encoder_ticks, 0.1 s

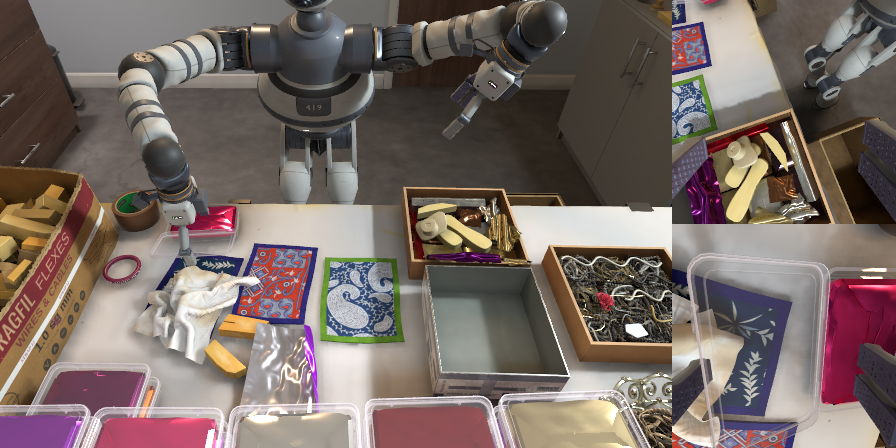R joints 125 28 67 61 -67 -91 -66, 512 -229 61, -17 -2 -99, -98 -8 17, 115. L joints 157 59 63 80 -39 -106 97, 378 296 264, -17 -47 -87, -94 35 0, 120. Torso joints 386. Camera 1201 77 749, -73 -1 -68, -1 100 0
3469,2365,2808,2743,1284,1016,1299,115,3832,2723,2766,2959,1601,847,3152,120,386

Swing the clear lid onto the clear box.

3524,2406,2809,2824,1300,989,1338,115,3833,2724,2766,2960,1600,847,3153,120,386
